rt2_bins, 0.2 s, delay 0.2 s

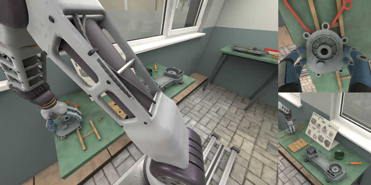R 784 253 25, 2 -5 -100, -21 -98 5, 111, tips 19 -65 148, 18 62 148, -18 63 148, -18 -63 148. Base. Head -39 40. Camera 303 136 490, 59 -48 -64, -63 -77 0

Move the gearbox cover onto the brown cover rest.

0 128 128 127 128 128 128 27 128 132 128 128 126 128 128 126 128 128 130 128 128 128 128 128 128
